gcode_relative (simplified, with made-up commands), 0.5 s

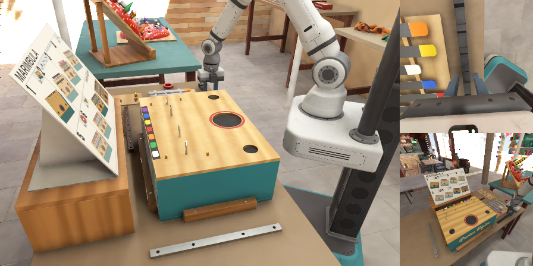R 530 -82 31, 0 0 -100, -82 -58 0, 34. Base. Camera 153 1104 609, 28 -80 -53, -94 -34 1

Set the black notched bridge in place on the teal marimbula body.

G91 G1 X0.4 Y0.9 Z-13.1
